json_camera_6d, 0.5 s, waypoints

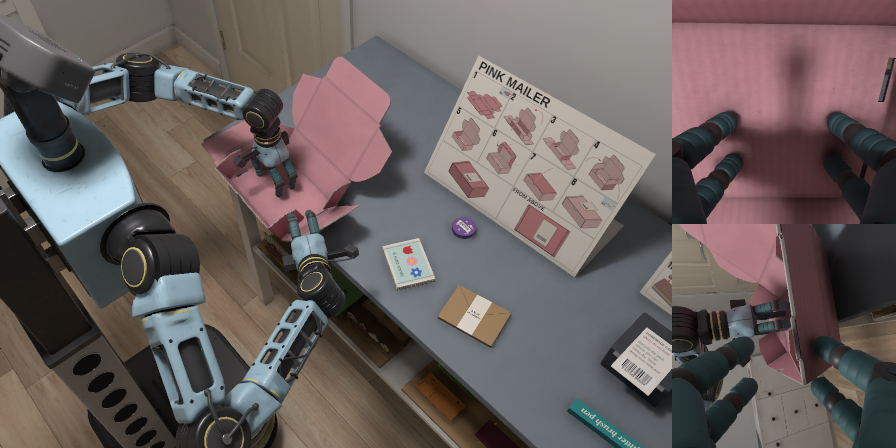R -68 11 1329, -19 -51 84, 12 84 54, 42, tips 18 -29 131, 19 29 131, -19 30 131, -19 -30 131. L -146 -110 1549, 4 60 80, -60 -62 50, 65, tips 19 39 131, 19 -42 131, -19 -41 131, -19 40 131. Base. Camera 1981, -4 -60 -80
{"right": {"position": [-0.068, 0.011, 1.329], "rotation": [0.975, -0.200, 0.100, 0.116, 0.835, 0.537], "gripper": 0.042, "thumb": [0.018, -0.029, 0.131], "index": [0.019, 0.029, 0.131], "middle": [-0.019, 0.030, 0.131], "ring": [-0.019, -0.030, 0.131]}, "left": {"position": [-0.146, -0.110, 1.549], "rotation": [-0.798, 0.502, -0.334, -0.602, -0.625, 0.497], "gripper": 0.065, "thumb": [0.019, 0.039, 0.131], "index": [0.019, -0.042, 0.131], "middle": [-0.019, -0.041, 0.131], "ring": [-0.019, 0.040, 0.131]}, "base": [0.000, 0.000, 0.000]}

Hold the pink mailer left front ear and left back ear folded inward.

{"right": {"position": [-0.064, 0.018, 1.331], "rotation": [0.977, -0.189, 0.094, 0.112, 0.843, 0.526], "gripper": 0.043, "thumb": [0.018, -0.029, 0.131], "index": [0.019, 0.030, 0.131], "middle": [-0.019, 0.030, 0.131], "ring": [-0.019, -0.030, 0.131]}, "left": {"position": [-0.147, -0.105, 1.558], "rotation": [-0.797, 0.501, -0.337, -0.603, -0.623, 0.498], "gripper": 0.069, "thumb": [0.019, 0.043, 0.131], "index": [0.019, -0.042, 0.132], "middle": [-0.019, -0.042, 0.131], "ring": [-0.019, 0.043, 0.131]}, "base": [0.000, 0.000, 0.000]}
